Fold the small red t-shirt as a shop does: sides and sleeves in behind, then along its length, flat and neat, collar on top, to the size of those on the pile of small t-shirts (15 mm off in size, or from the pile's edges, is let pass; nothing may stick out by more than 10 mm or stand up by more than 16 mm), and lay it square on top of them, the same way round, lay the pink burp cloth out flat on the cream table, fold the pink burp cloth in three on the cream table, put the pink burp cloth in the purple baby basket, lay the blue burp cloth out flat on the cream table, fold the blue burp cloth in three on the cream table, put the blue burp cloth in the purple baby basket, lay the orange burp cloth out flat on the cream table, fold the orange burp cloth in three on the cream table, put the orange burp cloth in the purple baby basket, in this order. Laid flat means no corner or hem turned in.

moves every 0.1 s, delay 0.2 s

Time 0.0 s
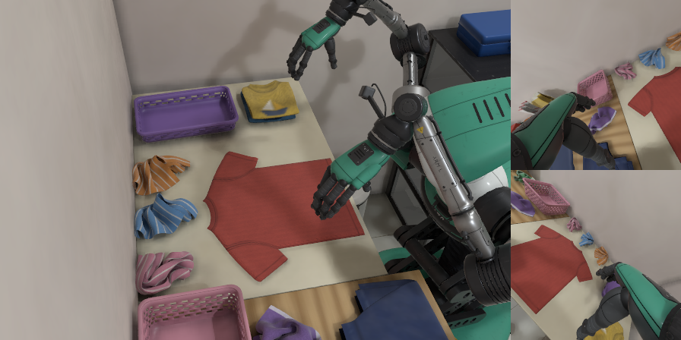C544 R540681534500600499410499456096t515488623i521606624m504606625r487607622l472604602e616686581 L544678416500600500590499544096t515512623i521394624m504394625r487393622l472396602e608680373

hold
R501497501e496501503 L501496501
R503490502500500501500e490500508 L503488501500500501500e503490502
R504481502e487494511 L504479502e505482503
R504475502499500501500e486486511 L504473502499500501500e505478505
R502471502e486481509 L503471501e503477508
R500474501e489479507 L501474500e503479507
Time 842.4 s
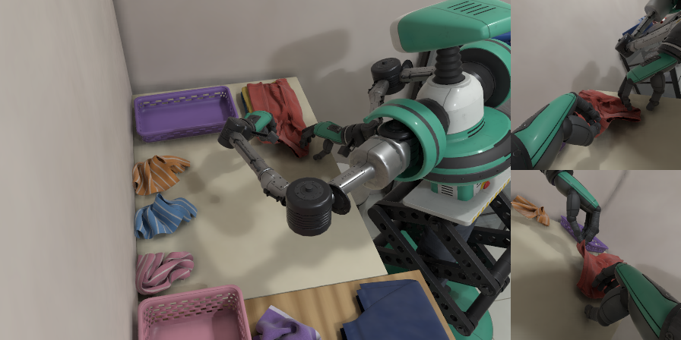C544 R543746526462591518430459559036t515522624i521573625m504573625r487574621l473575609e606717584 L512731524529591529468538413000t514453621i521444625m504444625r488450622l472447609e529689419

Rt499496500r500501500l500501500
R498501498501501500500 L500497502
R496499496501502501500t500495501i500501500m500501500e498506490 L500493504499500500500
R494498494502503502500l500501500e497509487 L500490505
R493498494502503502500t501495501e496508487 L501489505499500501500
R492499495e497508489 L501489505498500501500
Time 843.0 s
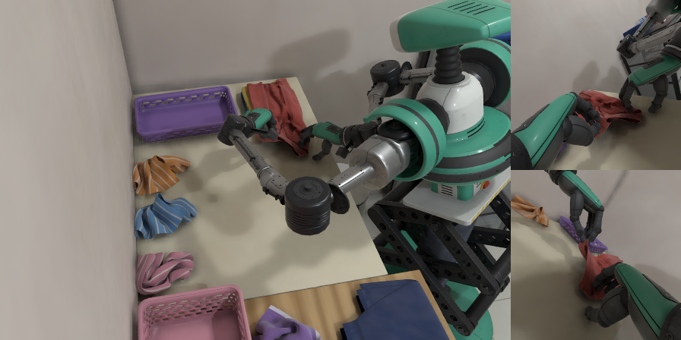C544 R541746525462590519431458560039t514519624i521574625m504574625r487575621l473576609e606718582 L511730525529591528468537413000t514453621i521444625m504444625r488450622l472447609e529689420

R491500496t501498500e499507491 L501489506
R491502497e501507493 L500490505
R493503498e501507494 L500491504499500500500
R496502499t501500500e501505496
R498502500 L500498501
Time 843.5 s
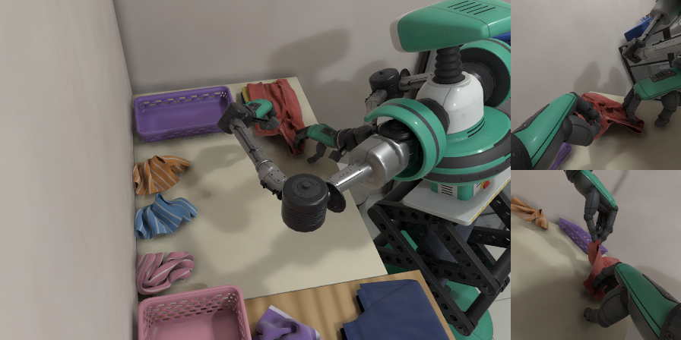C544 R537745522461589521433456560041t514518625i521574625m504574625r487575621l473577609e605722577 L512724527528592526468535412000t514453621i521444625m504444625r488450622l472447609e527688421

hold
Rt502499500 L500500500
hold
R499501500501501500500t501500500r500498500l500498500
R499501499503503502500t500504500i500498500m500499500r500495500l500495500e499505492
R498501498505505504500t500509499i500496500m500498500l500495500e502515485
R498502497506506505500t501516497i500492499m500496499r500496500l500496500e512534473
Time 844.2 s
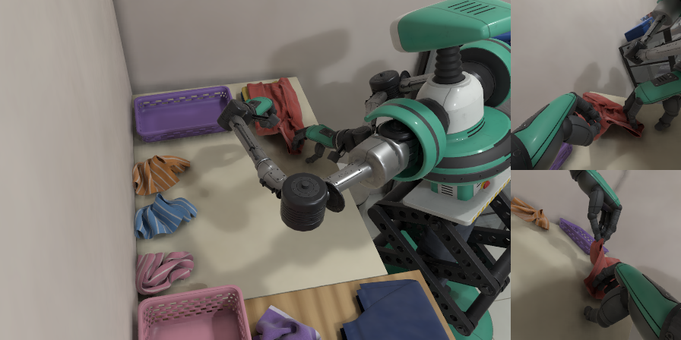C544 R536745522461589522434456561039t515520624i521574625m504574625r487574621l473576609e605723575 L512723528528592526468534412000t514453621i521444625m504444625r488450622l472447609e527688422

R499502497507507505500t501515496i500492498m500495499r500497500l500497500e515536469
R499503498508509506500t501513496i500492498m500494499r500496500l500496500e514529468
R498502498509509507500t499492502i500502501m500500501r500499500l500499500e510520471
R498502499508507506500t499490504i500505502m500502501r500498500l500498500e506513479
R497501501505505505500t499495502i500502501m500501500r500498500l500498500
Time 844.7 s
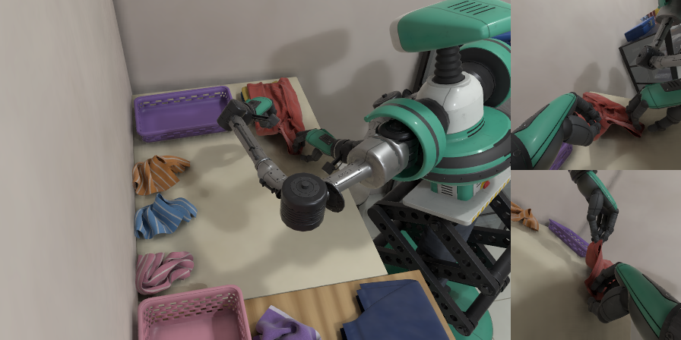C544 R535745521456583536446444563014t516538621i521564623m504569624r487568621l472570609e610737563 L512723528528592526468534412000t514453621i521444625m504444625r488450622l472447609e527688422

R496501506503503503500t499496501i500501500m500501500r500499500l500499500e503504495
R495502510t500502500i500497500m500498500r500498500l500498500e506505500
R496502510t501509498i500494499m500496500l500498500e507506502
R496502509t501510498e506506502
R496501508t501514496i500492498m500495499r500498500l500498500e506505501
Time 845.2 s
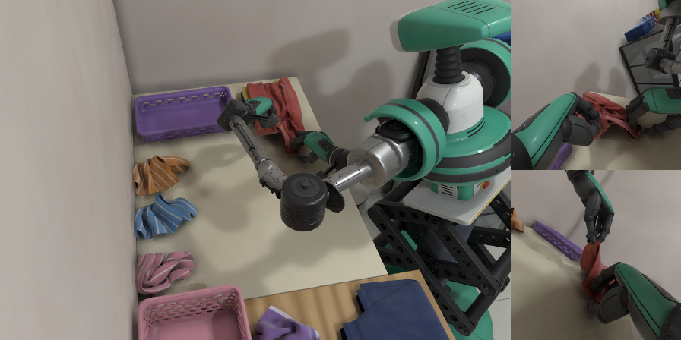C544 R533745524454576546455435562022t516532623i521567625m504570625r487565621l472567609e612741557 L512723528528592526468534412000t514453621i521444625m504444625r488450622l472447609e527688422

R497501507t501513495i500492498m500495499r500497500l500497500e505505500
Rt500508497r500497500
Rt500502500i500496500r500497500l500497500
Rt500499501i500498500m500499500
Rt499496502i500499500r500498500l500498500
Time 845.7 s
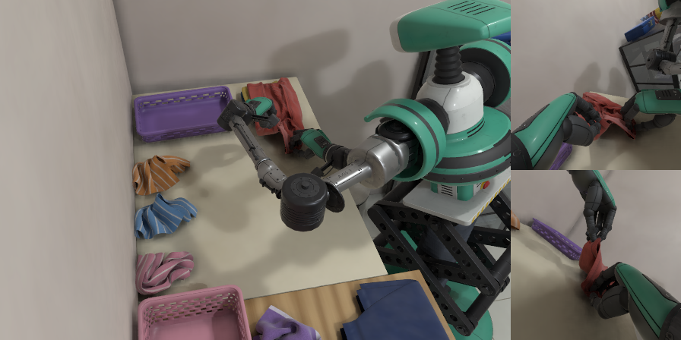C544 R531746527454576546455436562001t516545620i521559624m504562624r487561621l472563609e615744557 L512723528528592526468534412000t514453621i521444625m504444625r488450622l472447609e526689422

Rt499496502m500500501r500497500l501498500
Rt499495502i500501501
Rt500496502l500498500
Rt500496501
Rm500499500r500499500l500498500
hold
R500500501498500499500t500498501l501500500
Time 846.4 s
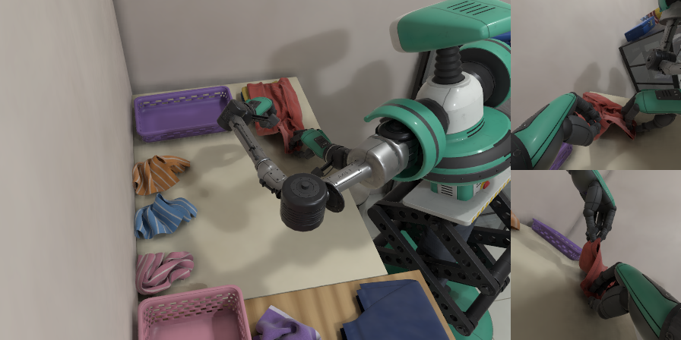C544 R531746527454576546455435562008t515538623i521559625m504562625r487557621l472559609e615744557 L512723528528592526468534412000t514453621i521444625m504444625r488450622l472447609e527689422

R500500501497500498500t500497501i500501500r500503500l500503500
R500500501496500497500t500494501i500503500m500501500r500506500l500506500
R500500500496500497500t499495501i500502501
R500501500496500497500t499493501i500502500l500504500
R499501501496500497500i499500500l500501500
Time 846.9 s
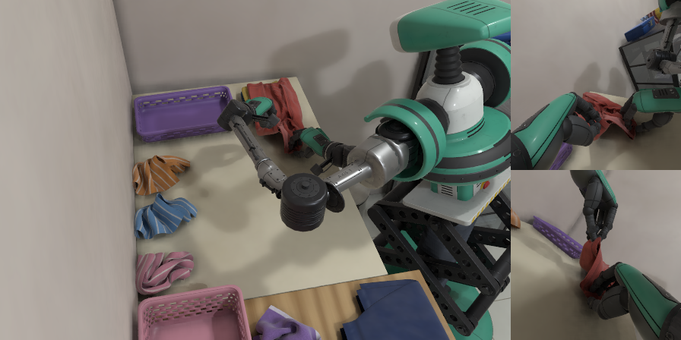C544 R531746527456579542453440565009t516537623i521561625m504562625r487560621l473562609e615744557 L512723528528592526468534412000t514453621i521444625m504444625r488450622l472447609e527689422

R499502501496500497500t499492502i500499500
R499502501496500497500t499493502r500499500l500499500
R498504502496500497500t499499502i500495500m500496501r500495500l500495500
R497506504497500497500t500500502i500494500l500495500
R497506505498500498500t500500501i500494500m500495500r500495500l500494500
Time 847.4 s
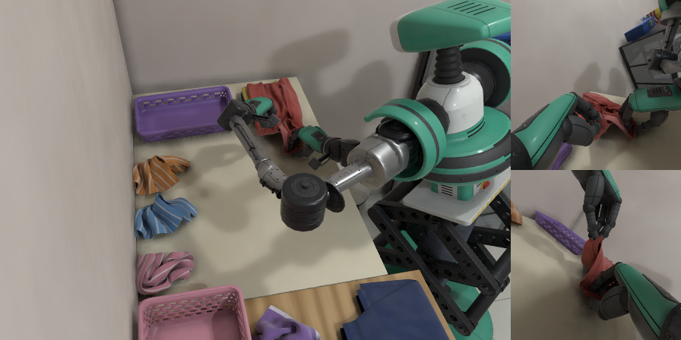C544 R530746527461584536450447569009t515537623i521561626m504562625r487562621l472564609e615744556 L512723528528592526468534412000t514453621i521444625m504444625r488450622l472447609e527689422

Rt500500501i500494500m500494500r500495500l500494500
Rt499500501i500493499m500494499r500495500l500494500
Ri500492498m500494499r500495500l500494500
R500502502500500499500t499496501i500495499m500493499r500495500l500494500
R501498502499499498500r500494500e497496507
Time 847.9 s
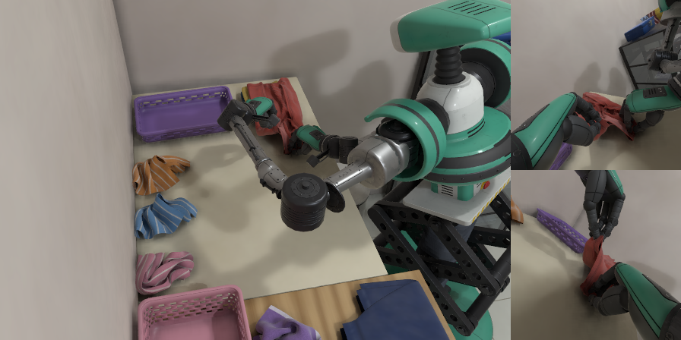C544 R530746528462586534449450570000t516542624i521556627m504555626r487554622l472554609e616744556 L512723528528592526468534412000t514453621i521444625m504444625r488450622l472447609e527689422

R503493502498498498500m500493499e495493510
R504488502497498498500t500506498i499493497m500498498e495493510
R504485501496497498500t501517494i499489496m501497497e495493508
R504485501496497497500t502525490i498486494m501495496e495493508
R504487500497498497500e495492507
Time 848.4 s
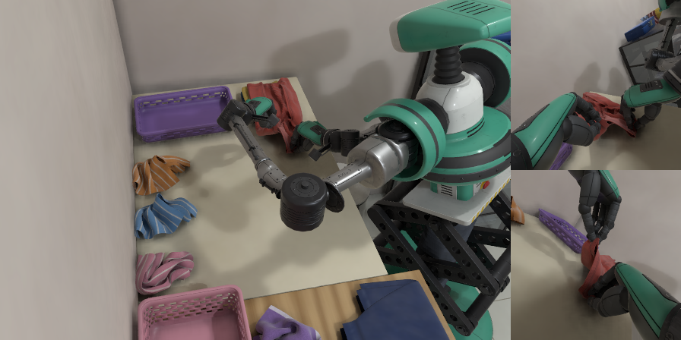C544 R531743529464588530446454570000t515539624i521552626m504550625r487547622l472549609e614742559 L512723528528592526468534412000t514453621i521444625m504444625r488450622l472447609e526689422

R503489501498498498500e495493507
R502492500i499485494e497495505
Re498498502
R500499500499500500500
R500500500
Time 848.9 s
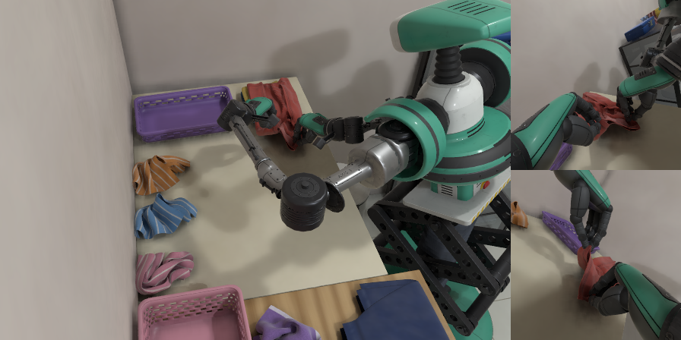C544 R533738529466591525442459570000t514541624i519553626m504551625r487547622l472549609e612739563 L512723528528592526468534412000t514453621i521444625m504444625r488450622l472447609e527688422

hold
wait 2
Re498496503
R500499500e495492507
Re496493506
hold
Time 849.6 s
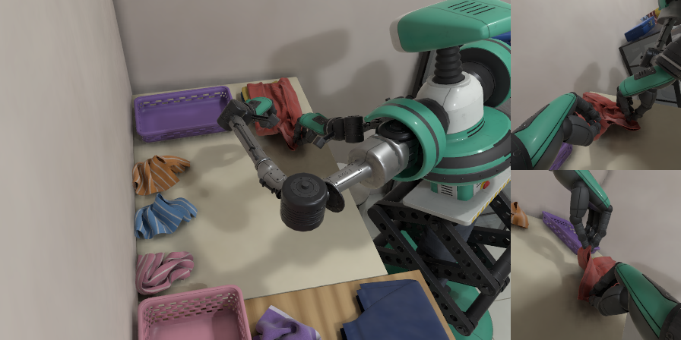C544 R533738529466591524441459570000t514541624i518553626m504551625r487547622l472549609e611738563 L512723528528592526468534412000t514453621i521444625m504444625r488450622l472447609e527688422

hold
hold
R503493502499497499500e499495510 L498500503
R506487505498493499500e498490520 L495500507500498500500
R507484507498492499500e499487525 L495499509
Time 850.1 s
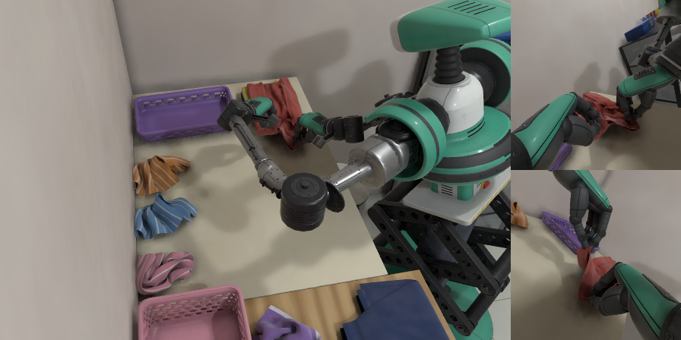C544 R533738529466591524441460570000t514541624i518553626m504551625r487547622l472549609e610737565 L512723528528592526468534412000t514453621i521444625m504444625r488450622l472447609e527688422

R507484508497491498500e501486525 L496499509500498501500
R507482509497490498500e503485526 L497498509499498501500
R507482510497490498500e504484527 L498498510
R505481512497489497500e506484527 L499496511498499501500
R504481513496489497500e507484526 L498494512498498501500
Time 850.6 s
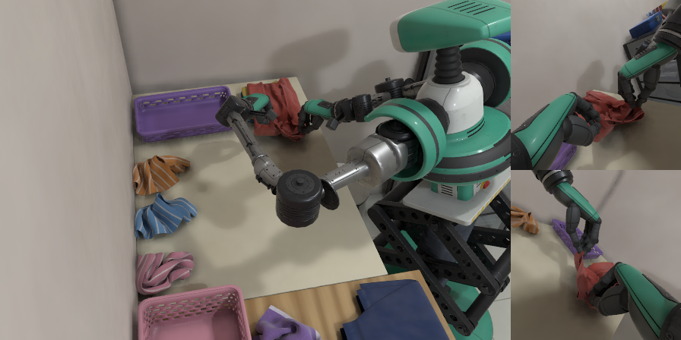C544 R537730532466593515429464561000t514541624i518553626m504551625r487547622l472549609e610730577 L509723533527593526471533410000t514453621i521444625m504444625r488450622l472447609e524689425

R503481513496492497500e506486521 L498492512498498501500
R503481514497495497500e504485517 L498491512498499501500
R501481515498497498500e503481517 L498489511498499501500
R500482516498498498500e503479518 L498489511498499501500
R500484517498498497500e504479517 L499488510498499501500
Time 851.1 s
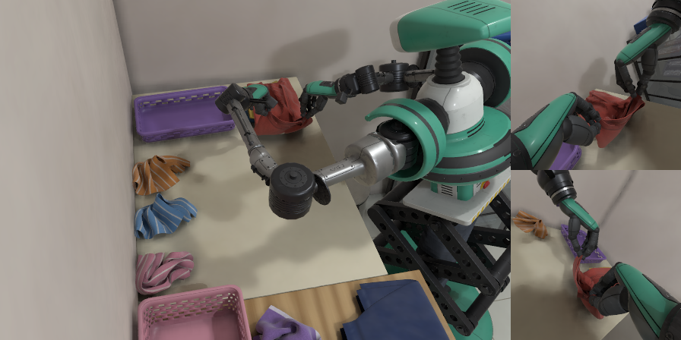C544 R538720539470595505419472551000t514541624i518553626m504551625r487547622l472549609e613722589 L508720539525594523472530409000t514453621i521444625m504444625r488450622l472447609e521689431

R500485517498499497500e506478517 L499487509498499501500
R499486516498499498500e507478516 L499487507
R498487515499499498500e507479515 L500488507499499500500
R498489515499499498500e508479514 L499489506498499500500
R498490514499499499500e508481513 L499489506
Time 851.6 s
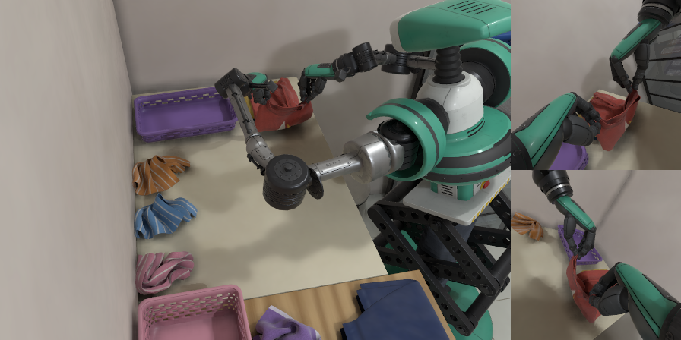C544 R538713548474597501417477550000t514541624i518553626m504551625r487547622l472549609e615710598 L507713544524595520474526407000t514453621i521444625m504444625r488450622l472447609e518688436

R499494509499499499500e506488508
R500498503 L501497501
L500499500500500501500
hold
hold
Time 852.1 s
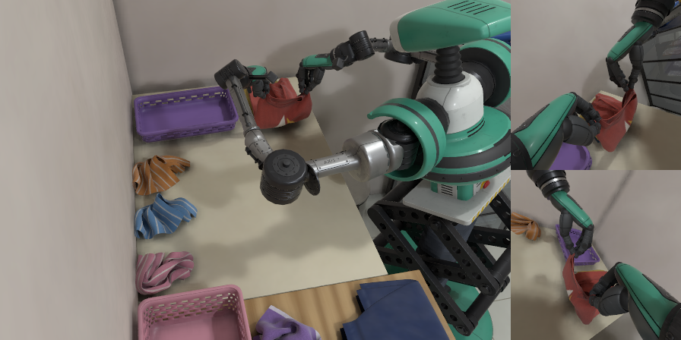C544 R537710552477597500415480549000t514541624i518553626m504551625r487547622l472549609e618703603 L507710546523595519474525407000t514453621i521444625m504444625r488450622l472447609e517687439

L501499500
R500499501 L501499501
R500496506499501499500 L499496506499499500500
R499494512498503498500 L497493512498499500500
R498493516498504498500 L496492515497499501500
R498493518498503497500 L496493516497499501500
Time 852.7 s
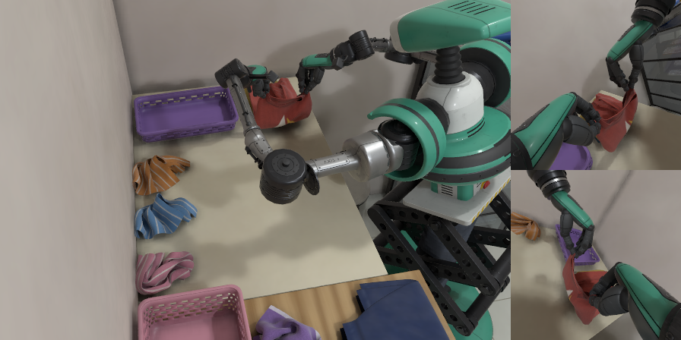C544 R537709553477597500416480550000t514541624i518553626m504551625r487547622l472549609e619703603 L506710547523596518475524406000t514453621i521444625m504444625r488450622l472447609e516687440

R498493518498503497500 L497493517497498501500
R498494518498504497500 L497494518497498501500
R498495519498504497500 L496495519497498501500
R497496520498504496500 L496496519496498502500
R496497521497505496500 L496497520496499502500
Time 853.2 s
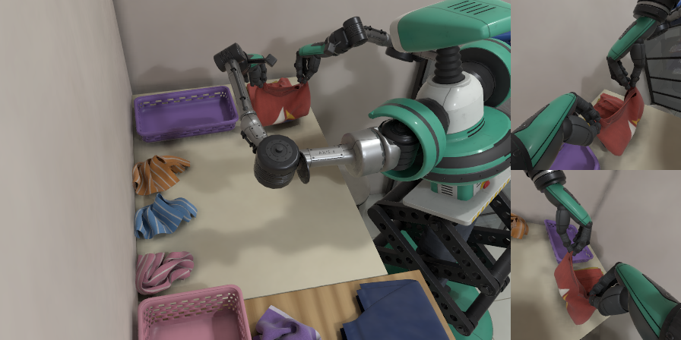C544 R536706562482598497418487556000t514541624i518553626m504551625r487547622l472549609e620701604 L504706555521597513477518404000t514453621i521444625m504444625r488450622l472447609e513685450

R496499522497505496500 L496498522497499501500
R496501524496506496500 L496500523497498501500
R496503525496506496500 L496502524497498501500
R495505525496507495500 L496504525497498501500e500493528
R495507526495507495500e501496502 L496506525497499501500
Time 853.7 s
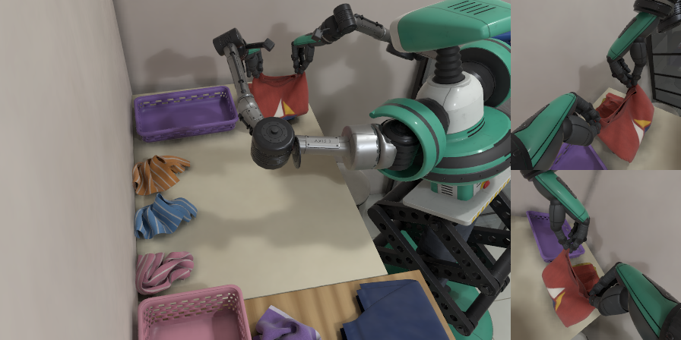C544 R534705574489599493423496564000t514541624i518553626m504551625r487547622l472549609e620700605 L501705566520598507479512403000t514453621i521444625m504444625r488450622l472447609e511683464

R495508526495507495500 L495507525497499502500
R496509525495507496500 L495508525497498502500
R496511523496507496500 L496510524497498501500
R496512523496506496500 L496511522496498501500
R496514522496506496500 L497513521496498501500
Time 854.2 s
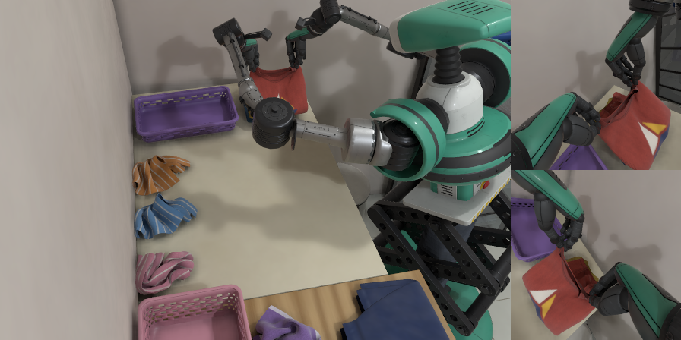C544 R531709587497599485432509573000t514541624i518553626m504551625r487547622l472549609e621699606 L499709579518598502481505402000t514453621i521444625m504444625r488450622l472447609e512681479

R496515520495506497500 L497514520497498501500
R497517518496505497500 L497515518497499501500
R497517517496505497500 L497515517497499502500
R497517516496505497500 L497515515497499501500
R497515514496505498500 L497515514498499501500
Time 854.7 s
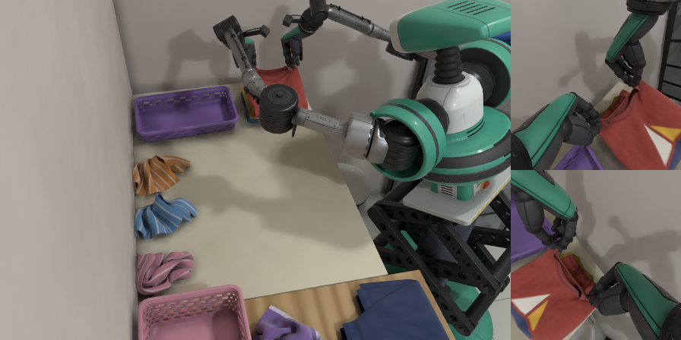C544 R528717598502597477441520579000t514541624i518553626m504552625r487547622l472549609e620700605 L497716590517598495484498401000t514453621i521444625m504444625r488450622l472447609e516682494

R498515512497504498500 L498515512498499501500
R499515511497503498500 L498514511498500501500
R499515510497503498500 L498514510498500501500
R499515510497503498500 L499514510498500501500
R498515509497502498500 L499514509498500501500
